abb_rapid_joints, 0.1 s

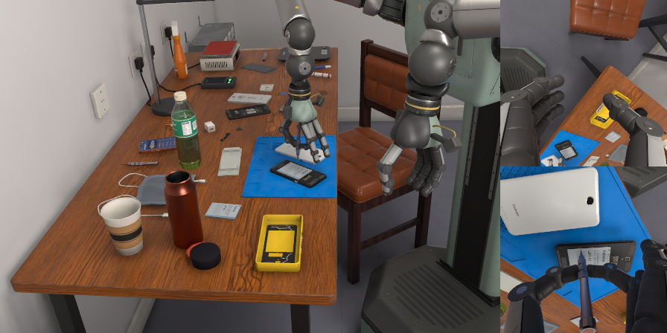R joints 114 43 -124 128 -63 -1 59, 431 -197 66, 8 4 -100, -37 93 0, 5, tips 0 -13 129, 23 81 144, 0 10 131, -23 81 144. L joints 139 55 -126 125 -76 15 -26, 472 291 216, 18 0 -98, 98 -2 18, 52, tips 0 36 145, 23 -34 146, 0 -34 146, -23 -34 146. Torso joints 629. Base. Camera 1056 971 770, -33 -80 -49, -90 42 -8
T_ROB_R: MoveAbsJ [114.4,43.2,-124.4,128.5,-63.1,-1.2,58.9], vmax, fine, tool0;
T_ROB_R: g_MoveTo 5.0;
T_ROB_R: Set_thumb [0.0,-13.0,129.1];
T_ROB_R: Set_index [23.0,81.0,144.3];
T_ROB_R: Set_middle [0.0,9.7,130.8];
T_ROB_R: Set_ring [-23.0,81.0,144.3];
T_ROB_L: MoveAbsJ [139.1,55.2,-126.2,125.3,-75.5,15.0,-25.7], vmax, fine, tool0;
T_ROB_L: g_MoveTo 52.5;
T_ROB_L: Set_thumb [0.0,35.9,145.2];
T_ROB_L: Set_index [23.0,-34.2,146.4];
T_ROB_L: Set_middle [0.0,-34.3,146.5];
T_ROB_L: Set_ring [-23.0,-34.5,146.2];
Set_torso [629.2];
Set_base [0.0,0.0,0.0];

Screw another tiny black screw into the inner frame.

T_ROB_R: MoveAbsJ [115.8,44.6,-126.4,127.9,-60.5,1.3,27.3], vmax, fine, tool0;
T_ROB_R: g_MoveTo 0.0;
T_ROB_R: Set_thumb [0.0,8.8,112.2];
T_ROB_R: Set_index [23.0,81.5,143.9];
T_ROB_R: Set_middle [0.0,-23.6,98.3];
T_ROB_R: Set_ring [-23.0,81.5,143.9];
T_ROB_L: g_MoveTo 52.3;
T_ROB_L: Set_thumb [0.0,36.0,145.1];
T_ROB_L: Set_index [23.0,-34.3,146.3];
T_ROB_L: Set_middle [0.0,-34.0,146.6];
T_ROB_L: Set_ring [-23.0,-34.3,146.7];
Set_base [0.1,0.0,0.0];
